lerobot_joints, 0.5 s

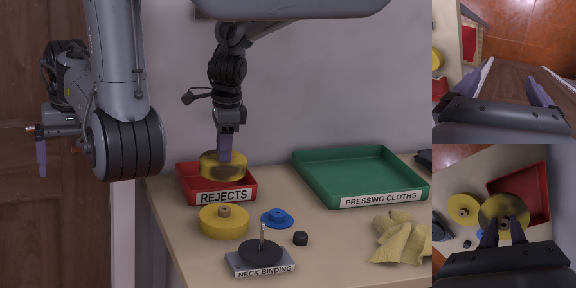R joints 57 13 -99 60 -60 -19 -126, 459 -87 122, -1 0 -100, 99 -15 -1, 27. L joints -29 -3 6 124 3 -95 -9, 265 277 219, 0 0 -100, 0 100 0, 94. Torso joints 696. Base. Camera -936 373 819, 87 -27 -42, -28 -96 5
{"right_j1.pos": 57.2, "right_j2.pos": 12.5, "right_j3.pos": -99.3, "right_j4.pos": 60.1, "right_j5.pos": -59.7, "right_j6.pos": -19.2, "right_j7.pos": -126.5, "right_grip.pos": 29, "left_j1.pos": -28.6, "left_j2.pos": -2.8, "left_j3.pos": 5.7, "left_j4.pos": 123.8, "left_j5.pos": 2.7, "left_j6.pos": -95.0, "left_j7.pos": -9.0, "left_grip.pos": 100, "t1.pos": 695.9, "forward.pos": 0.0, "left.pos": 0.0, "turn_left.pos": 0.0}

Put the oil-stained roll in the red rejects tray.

{"right_j1.pos": 57.3, "right_j2.pos": 2.4, "right_j3.pos": -101.4, "right_j4.pos": 36.9, "right_j5.pos": -56.6, "right_j6.pos": -10.0, "right_j7.pos": -136.6, "right_grip.pos": 23, "left_j1.pos": -28.6, "left_j2.pos": -2.9, "left_j3.pos": 5.8, "left_j4.pos": 123.8, "left_j5.pos": 2.7, "left_j6.pos": -95.1, "left_j7.pos": -9.1, "left_grip.pos": 100, "t1.pos": 696.0, "forward.pos": 0.0, "left.pos": 0.0, "turn_left.pos": 0.0}
